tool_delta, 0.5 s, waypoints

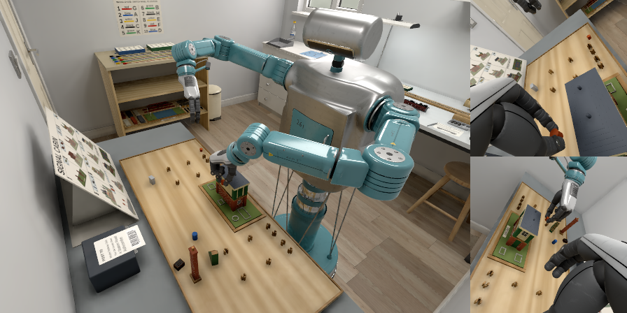R -132 447 864, 0 100 0, 23 0 -97, 70, tips 15 4 124, 21 89 125, 4 89 126. L -16 529 596, 0 100 0, 81 0 -59, 1, tips 15 -35 124, 16 -57 125, 7 -45 64. Base. Camera 680, 2 59 81, 100 -4 0

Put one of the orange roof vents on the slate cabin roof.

R500500500500500502501t500500500i500499500m500500500 L549511478500501481499t502490496i502511496m500500500 B500500500
